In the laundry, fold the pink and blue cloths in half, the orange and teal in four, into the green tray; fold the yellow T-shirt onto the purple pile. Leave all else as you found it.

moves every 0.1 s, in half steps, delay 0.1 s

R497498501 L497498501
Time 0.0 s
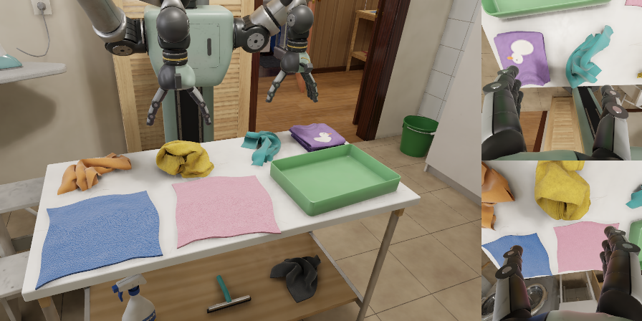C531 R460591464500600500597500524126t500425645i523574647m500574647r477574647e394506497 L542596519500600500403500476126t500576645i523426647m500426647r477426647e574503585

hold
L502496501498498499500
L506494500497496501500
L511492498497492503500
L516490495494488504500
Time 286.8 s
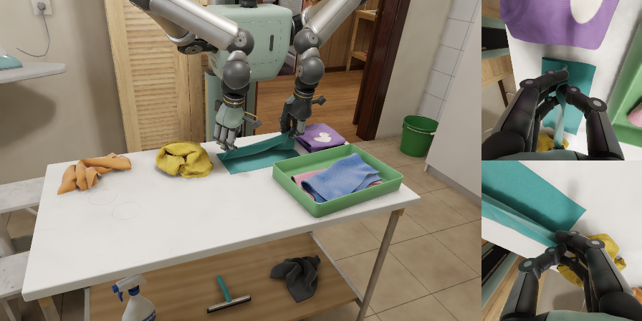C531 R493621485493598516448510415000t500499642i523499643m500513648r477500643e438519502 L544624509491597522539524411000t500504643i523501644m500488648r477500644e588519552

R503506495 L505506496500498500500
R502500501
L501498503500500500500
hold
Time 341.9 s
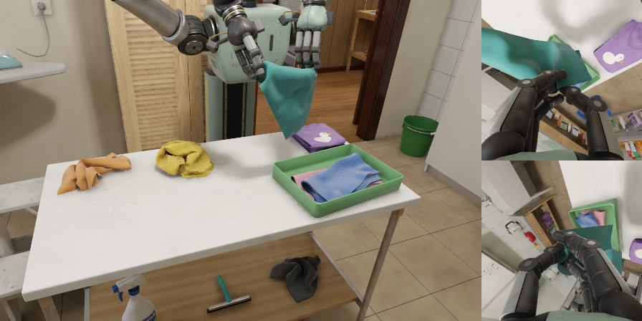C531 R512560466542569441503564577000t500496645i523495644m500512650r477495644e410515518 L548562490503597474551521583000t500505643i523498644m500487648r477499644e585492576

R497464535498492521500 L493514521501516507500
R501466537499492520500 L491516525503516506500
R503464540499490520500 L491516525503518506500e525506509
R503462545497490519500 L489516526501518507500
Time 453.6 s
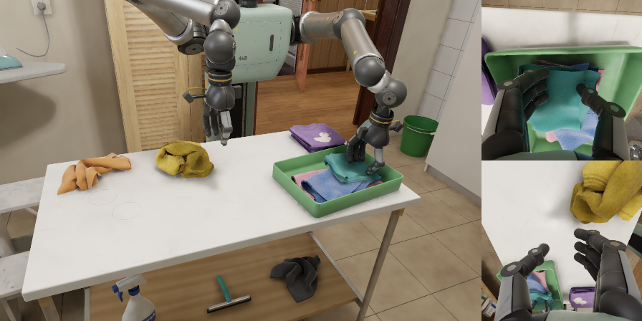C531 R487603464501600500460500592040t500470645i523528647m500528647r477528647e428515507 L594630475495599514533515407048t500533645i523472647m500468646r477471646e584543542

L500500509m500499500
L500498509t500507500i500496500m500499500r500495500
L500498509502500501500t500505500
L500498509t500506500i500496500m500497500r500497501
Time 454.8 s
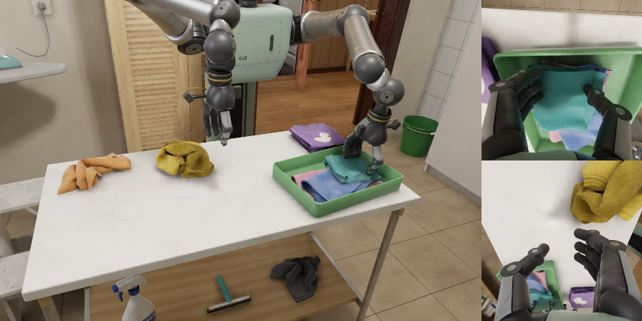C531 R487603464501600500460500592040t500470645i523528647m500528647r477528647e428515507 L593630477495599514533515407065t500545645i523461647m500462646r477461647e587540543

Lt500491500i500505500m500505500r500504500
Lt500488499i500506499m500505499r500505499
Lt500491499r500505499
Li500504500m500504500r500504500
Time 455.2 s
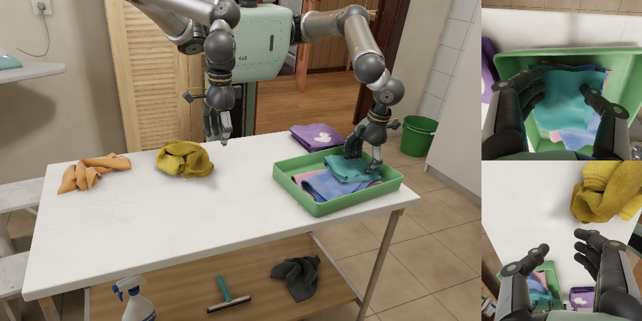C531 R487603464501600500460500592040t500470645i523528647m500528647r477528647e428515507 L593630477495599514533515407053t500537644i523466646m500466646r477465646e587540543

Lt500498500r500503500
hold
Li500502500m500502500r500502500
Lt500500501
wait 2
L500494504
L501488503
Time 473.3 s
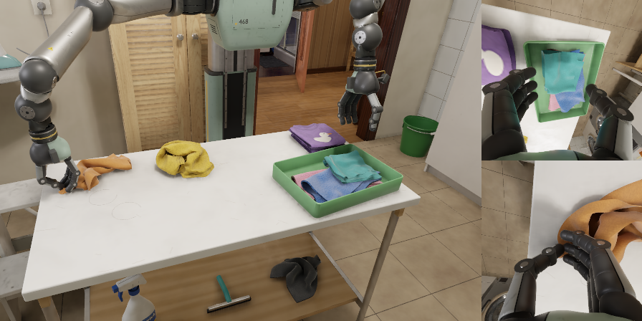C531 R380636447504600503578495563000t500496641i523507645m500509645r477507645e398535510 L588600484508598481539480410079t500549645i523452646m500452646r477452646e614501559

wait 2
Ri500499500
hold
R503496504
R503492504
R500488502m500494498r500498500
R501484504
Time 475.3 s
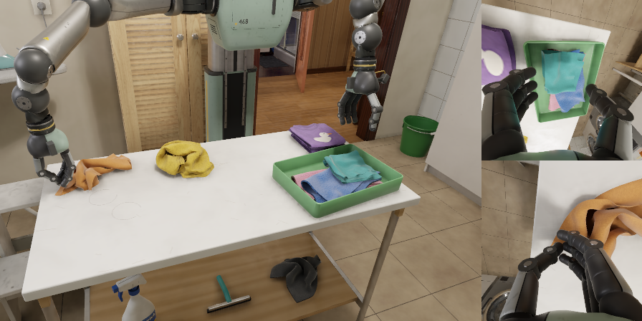C531 R380631447504600503578495563000t500494646i523501647m500508649r477501646e397532512 L588600484508598481539480410079t500549645i523452646m500452646r477452646e614501559

hold
hold
Rt500502499m500496498
Rt500503499m500496498
Ri500499500
Rm500496498
hold
hold
Rt500502499
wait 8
Rt500501499
hold
hold
Rt500502499r500499499
Rt500503499
hold
R500496502500496500500t500500499i500502499m500498498r500502500
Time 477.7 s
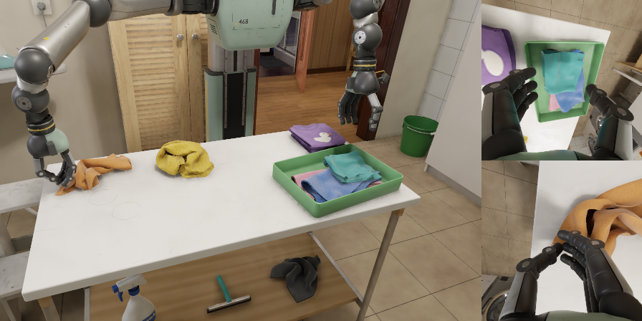C531 R380631447504600503578495563000t500493645i523503647m500508648r477503646e397532511 L588600484508598481539480410079t500549645i523452646m500452646r477452646e614501559

R498496502498492500500t500498500i500503500m500499499r500503501
R498496502498488502500t500494500i500507500m500504499r500508501
R496494503498484502500t500497500i500504500m500501499r500504500
R496494501498484502500t500495500i500506500m500504499r500506500
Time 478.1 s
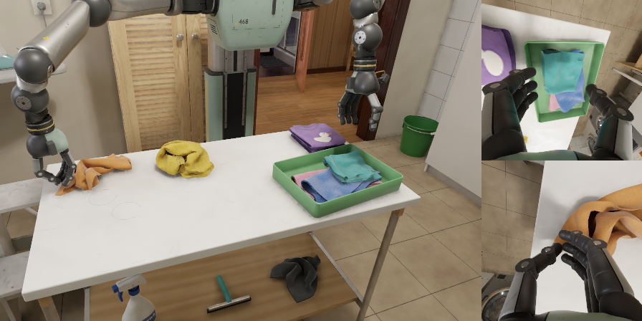C531 R379631447503600503574495567000t500491645i523506646m500508647r477506647e396532512 L588600484508598481539480410079t500549645i523452646m500452646r477452646e614501559

R496496501496484503500t500498500i500503500m500501500r500502500
R498496500496484503500t500495500i500505500m500504500r500505500
R496494503498484502500t500497500i500503500m500502500r500503500
R494494501498484502500t500495500i500505500m500505500r500506500
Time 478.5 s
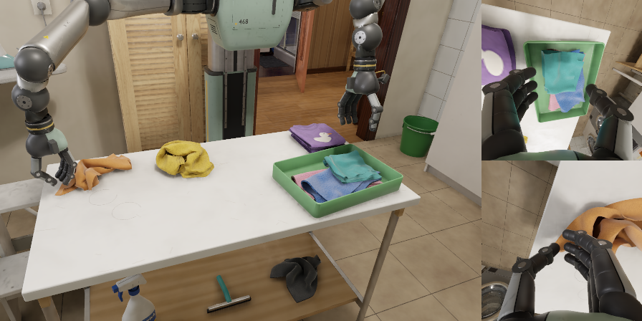C531 R378630446501600501565498576006t500487645i523511646m500511646r477511646e396531512 L588600484508598481539480410079t500549645i523452646m500452646r477452646e614501559

R496496501498484502500t500498500i500502500m500502500r500502500
R498496502498488500500t500495500i500505500m500505500r500505500
R498496502498492500500t500493500i500507500m500507500r500507500
Rt500490500i500510500m500510500r500510500
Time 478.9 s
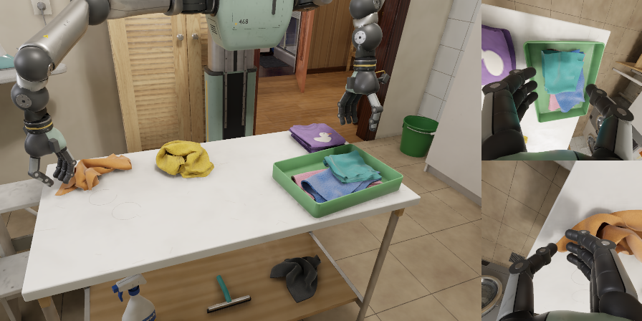C531 R377630446500600500556499583014t500483645i523515646m500515646r477515646e395531513 L588600484508598481539480410079t500549645i523452646m500452646r477452646e614501559

Rt500491500i500509500m500509500r500509500
hold
hold
R507498505500496500500t500499500i500500501m500501500r500501500
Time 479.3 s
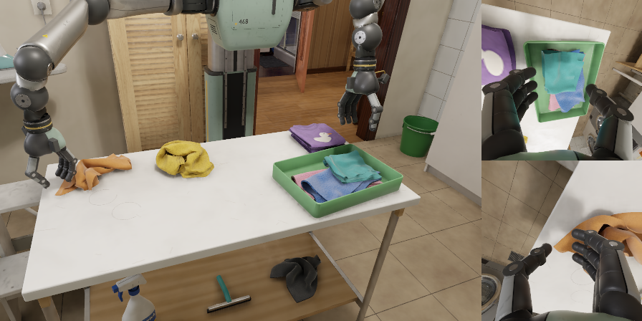C531 R377630445500600500555500584032t500475645i523524646m500524646r477524646e395531513 L588600484508598481539480410079t500549645i523452646m500452646r477452646e614501559

R513502504502492500500t500501500m500498500r500498500
R515506504502490500500t500502500i500499500m500499500r500499500
R517508506502486500500t500506498i500498499m500497499r500497499
R515512508502488498500t500502500i500498500m500498500r500498500
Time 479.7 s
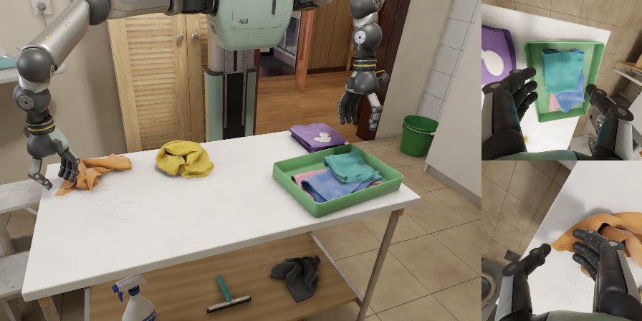C531 R379631446500600501551499586034t500474645i523525647m500525646r477525646e396531512 L588600484508598481539480410079t500549645i523452646m500452646r477452646e614501559

R513512508502490498500t500503499i500497500
R507510509t500499501i500499501m500500501r500500501
R505506509
R503502508
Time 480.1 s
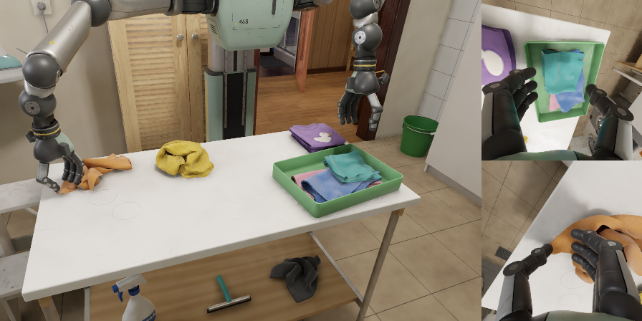C531 R381634447501600502544497590029t500476644i523523647m500523646r477523646e396532512 L588600484508598481539480410079t500549645i523452646m500452646r477452646e614501559

Rm500499500r500499500
Ri500500499
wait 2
R501500504
R501504504
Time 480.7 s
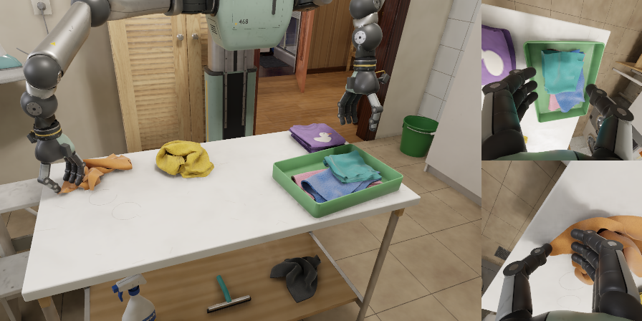C531 R381635447501600502544497590030t500475645i523523646m500523647r477523647e396532512 L588600484508598481539480410079t500549645i523452646m500452646r477452646e614501559

R502504502
R502504502
hold
hold
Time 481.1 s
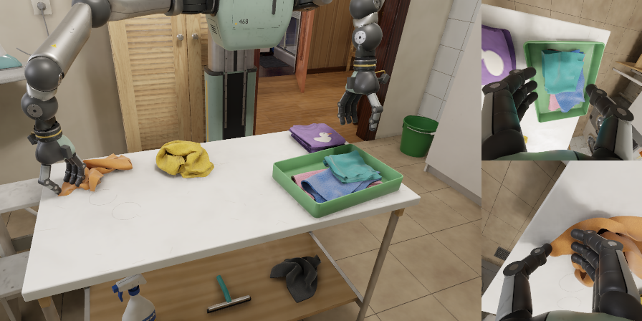C531 R381636447501600502544497590030t500475645i523523646m500523647r477523646e396533512 L588600484508598481539480410079t500549645i523452646m500452646r477452646e614501559

R500502502r500501500
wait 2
R503502504502500500500m500501500
Rt500502500i500499500m500499500r500499500
R500504502502500500500t500503499
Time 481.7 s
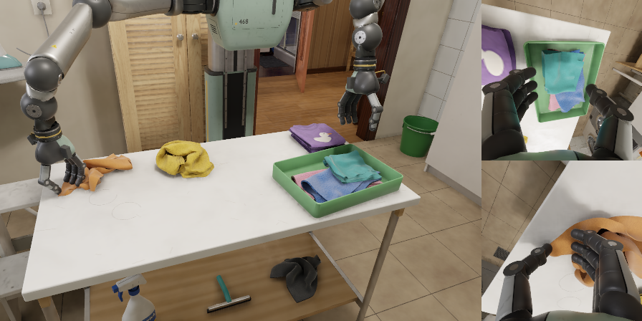C531 R381636447502600503544496590030t500475645i523523646m500523647r477523646e397533511 L588600484508598481539480410079t500549645i523452646m500452646r477452646e614501559

Rt500508498i500497500m500496499r500497500
Rt500512496i500495499m500493498r500495499
R503502506t500510497i500495499r500494499
Rt500506498
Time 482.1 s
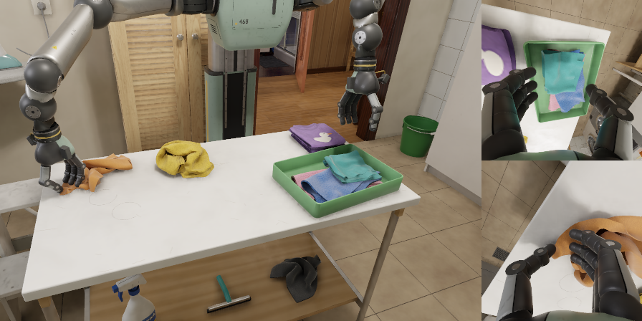C531 R381636447502600504544496590017t500484643i523519646m500518645r477521645e398533511 L588600484508598481539480410079t500549645i523452646m500452646r477452646e614501559

Rt500500501m500499500r500498500
Rm500500501r500499501
Rt500497502i500501501m500501501r500500501
Rt500494502m500502501r500502501
Rt500495502r500501501
Rt500497501m500501501
Rt500499501r500502501
Rt500504499i500497499m500498500r500499500
Rt500509497i500495498m500496498r500496499
Rt500511496i500494498m500495498r500495499
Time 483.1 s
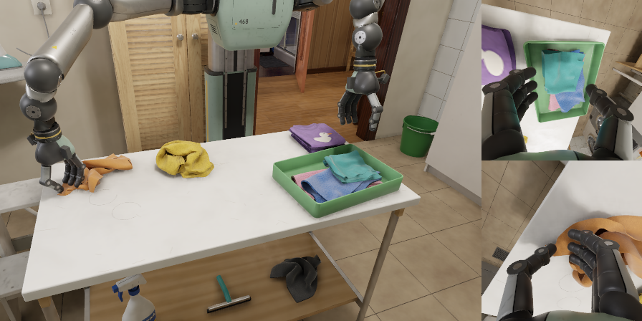C531 R382636447502600504544496590017t500483644i523518646m500517646r477518646e398533511 L588600484508598481539480410079t500549645i523452646m500452646r477452646e614501559

Ri500495499m500495499
Rt500506498r500496500
Ri500497500m500497500
Rt500503500i500497500m500497500r500497500
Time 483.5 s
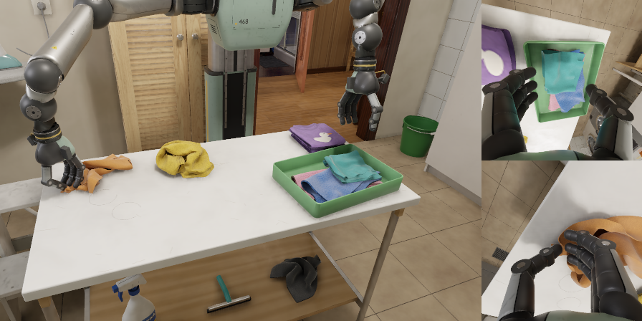C531 R382636447502600504544496590002t500492640i523512644m500512645r477514645e398533511 L588600484508598481539480410079t500549645i523452646m500452646r477452646e614501559

Rr500497500
Rt500503500i500498500m500497500
Rt500504499i500498500m500496499r500497500
Ri500498500r500497500
Rt500504499i500498500m500495499
Ri500498500r500497500
Rt500504499
Rt500505498i500498500m500494498
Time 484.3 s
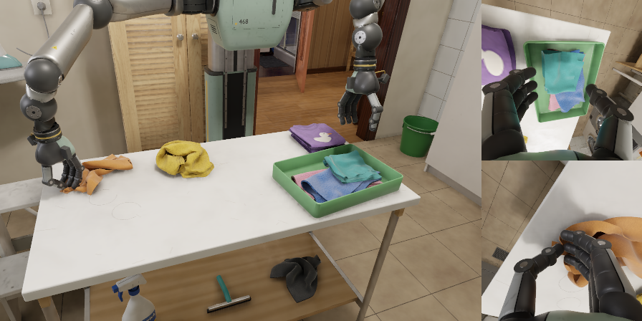C531 R382636447502600504544496590000t500495642i523507645m500511646r477509645e398533511 L588600484508598481539480410079t500549645i523452646m500452646r477452646e614501559

Rr500498500
Rt500506498i500498500m500493498
Rr500498500
hold
Ri500499500m500492498r500498500
Rt500506497
Ri500499499
R501498504t500507497i500499499r500498499
R499494504m500492497
R499490504
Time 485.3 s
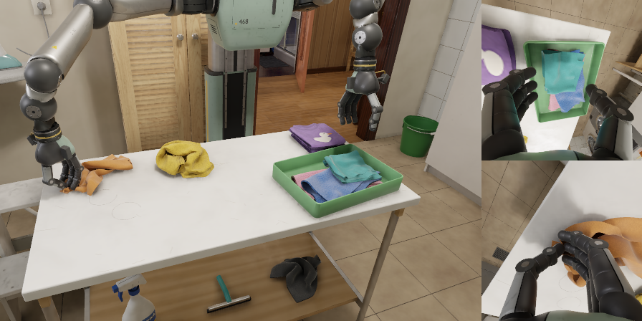C531 R382636447502600504544496590000t500496642i523503644m500511647r477505644e398533511 L588600484508598481539480410079t500549645i523452646m500452646r477452646e614501559

R501486504i500499500m500491497
R503482504
R503482504
R502482502
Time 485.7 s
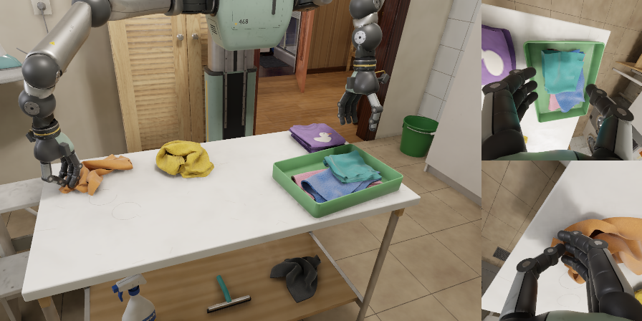C531 R381633447502600504544496590000t500498642i523503644m500511647r477505644e397532511 L588600484508598481539480410079t500549645i523452646m500452646r477452646e614501559

R502482502
R502486502m500492497r500499500
R501490504t500504498
hold
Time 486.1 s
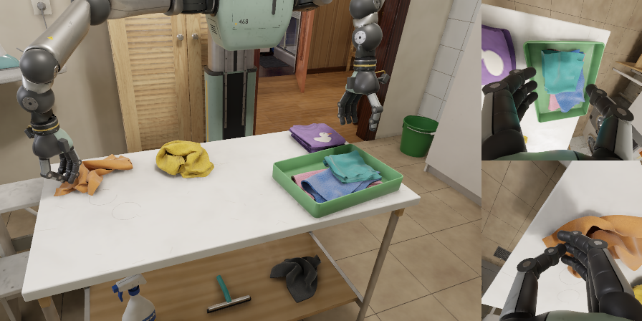C531 R381631447502600504544496590000t500499641i523502644m500510647r477504644e396531512 L588600484508598481539480410079t500549645i523452646m500452646r477452646e614501559

Ri500499500
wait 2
R501496504t500503499i500501501
R501494504500498500500t500497501i500504502m500495498r500502502
R499494506498496500500t500488503i500510502m500502499r500508502
R497494507498494500500t500490503i500507502m500500499r500505502
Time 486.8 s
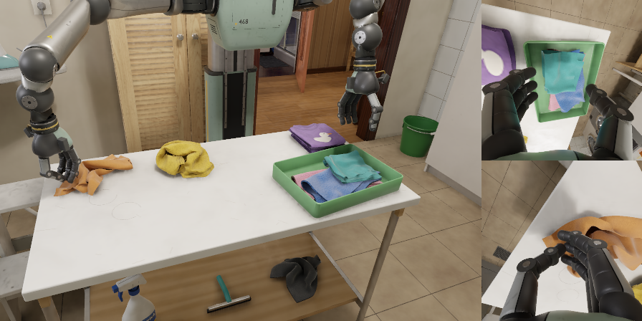C531 R381630447502600504543496590000t500497642i523504645m500510647r477505645e396531512 L588600484508598481539480410079t500549645i523452646m500452646r477452646e614501559

R497494508498494502500t500489502i500507501m500504499r500507501
R497494508498496502500t500494501i500503501m500502500r500503501
R497494507498496500500t500493501i500505501m500505501r500506501
R497494507498494500500t500497501i500503500m500502500r500503500
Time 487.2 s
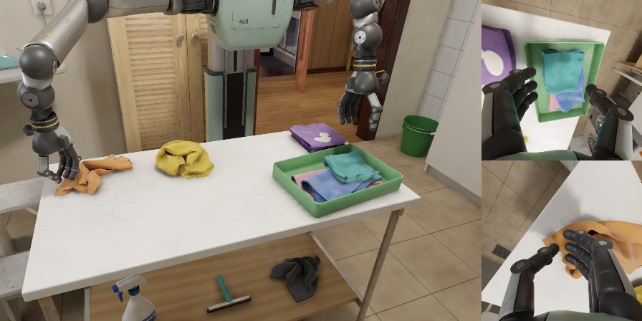C531 R380630448501600503539497592009t500486644i523511646m500513646r477512646e394530514 L588600484508598481539480410079t500549645i523452646m500452646r477452646e614501559

R499494506498494500500t500495501i500506500m500505500r500505500
R499494506498494500500t500499500i500502500m500501500r500502500
R497494507t500496500i500505500m500504500r500505500
R497494507498496500500t500498500i500501500m500501500r500502500
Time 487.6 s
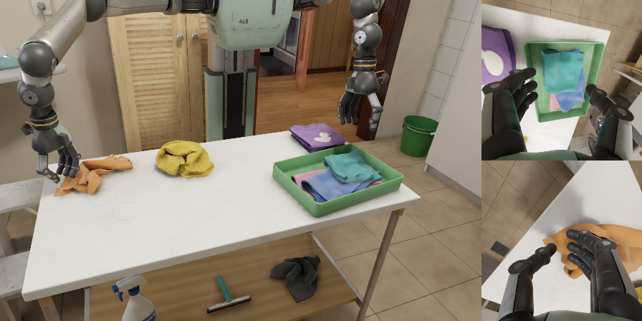C531 R380629449501600501535499594016t500483645i523516647m500516647r477516647e392529516 L588600484508598481539480410079t500549645i523452646m500452646r477452646e614501559

R497494507498494500500t500495500i500505500m500505500r500504500
R499492506498494500500t500498500i500501500m500502500r500501500
R499494506t500496500i500504500m500504500r500504500
R499496506498498502500t500493500i500507500m500506500r500507500
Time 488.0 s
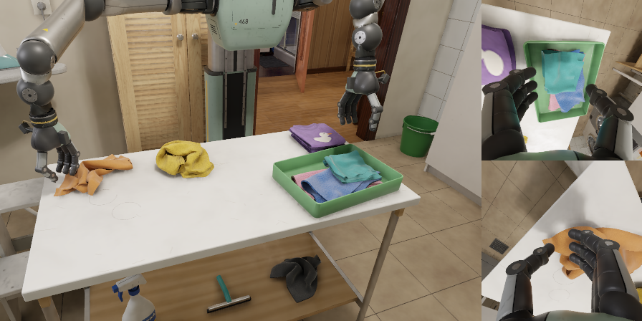C531 R379628450500600500532500595023t500479645i523519647m500520647r477519647e390529518 L588600484508598481539480410079t500549645i523452646m500452646r477452646e614501559

Rt500490500i500510500m500509500r500510500
Rt500489500i500511500m500511500r500511500
Rt500490500i500509500m500510500r500509500
hold
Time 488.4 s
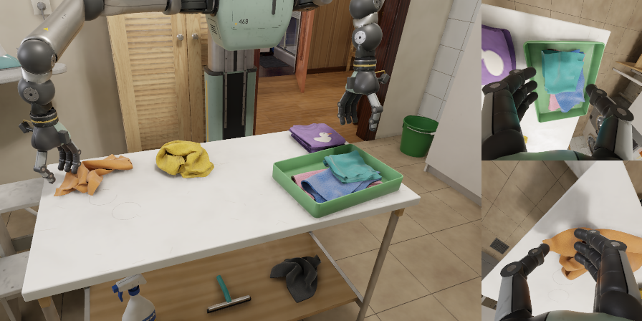C531 R378628450499600500531501595042t500469645i523530647m500529647r477530647e390529518 L588600484508598481539480410079t500549645i523452646m500452646r477452646e614501559

hold
hold
R502500502502498498500t500499500m500500499
R504506499t500501500m500499500
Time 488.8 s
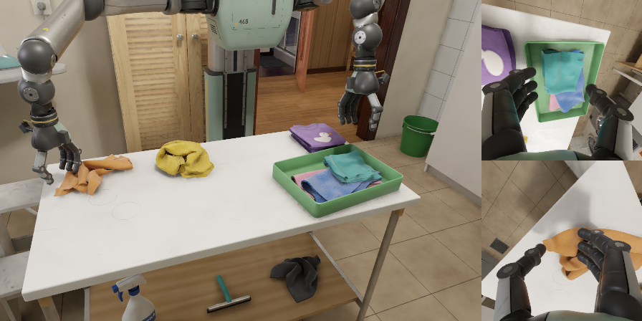C531 R378628450499600500531500595051t500465645i523533647m500534647r477533647e390529518 L588600484508598481539480410079t500549645i523452646m500452646r477452646e614501559

R506512499504496499500t500504500i500498500m500498500r500498500
R506516501504496499500t500502500m500499500r500499500
R507518505502496500500t500502500m500499500r500498500
R505516507502498500500t500499500r500499500
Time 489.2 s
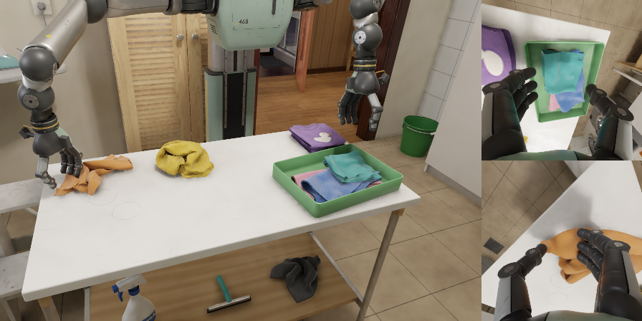C531 R379632449501600503529497596048t500467645i523532647m500533646r477533647e393530515 L588600484508598481539480410079t500549645i523452646m500452646r477452646e614501559

R503512508t500499500
R503508506
hold
hold
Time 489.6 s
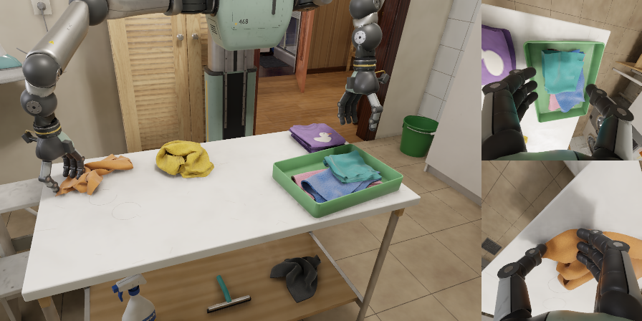C531 R380635450501600504528496596049t500466645i523532647m500532646r477532647e394532514 L588600484508598481539480410079t500549645i523452646m500452646r477452646e614501559

hold
R503500504
R503504504
R501506504
R501504504
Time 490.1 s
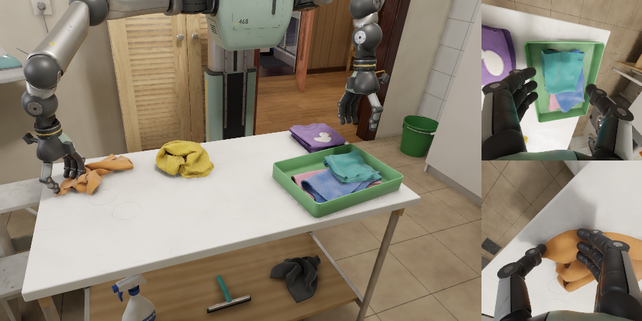C531 R380636450501600503528496596049t500466645i523532647m500532646r477532647e394532514 L588600484508598481539480410079t500549645i523452646m500452646r477452646e614501559

Rt500501500
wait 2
Rm500499500r500499500
Rt500502500i500498500m500498500r500498500
Rt500503500
Rt500508498i500496499m500496499r500496499
R501500504t500513497i500493499m500494499r500493499
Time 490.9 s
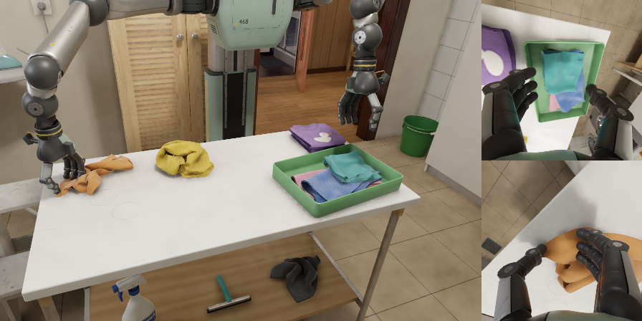C531 R380636450501600503528497596047t500467645i523531647m500531646r477531647e394532514 L588600484508598481539480410079t500549645i523452646m500452646r477452646e614501559

R501500504502500500500t500513497i500493499m500493499r500493499
Rt500511498i500493499m500494499r500494499
Rt500508498i500494499m500494499r500494499
Rt500504500m500496500r500496500
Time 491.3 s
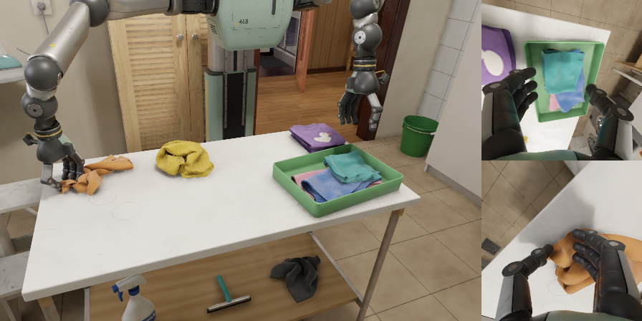C531 R380636450501600504528496596028t500479642i523524646m500525645r477524646e394532514 L588600484508598481539480410079t500549645i523452646m500452646r477452646e614501559

Rt500501501i500498500
R500498502502500500500t500498502i500499501m500499501
hold
Rt500497502i500501501r500500501
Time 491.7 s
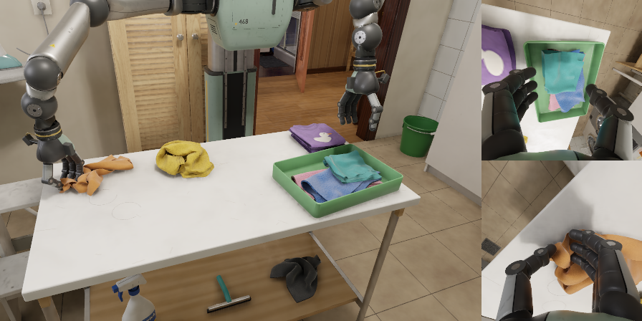C531 R380636450501600504528495596021t500482643i523520645m500521645r477521646e395533513 L588600484508598481539480410079t500549645i523452646m500452646r477452646e614501559

Rt500496502
Rt500495502m500500501r500501501
R501498504t500497502i500500501r500499501
Rt500499501i500499500r500499500
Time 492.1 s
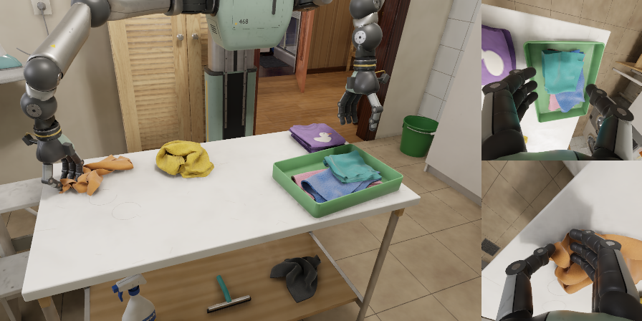C531 R380636450501600505528495596023t500481644i523521646m500521646r477521647e395533513 L588600484508598481539480410079t500549645i523452646m500452646r477452646e614501559

R503500504502500500500t500504499i500497499m500498499r500497499
Rt500508497i500495498m500495498r500495498
R501500504t500510497i500494498m500494498r500494498
Ri500495499m500495499r500495499
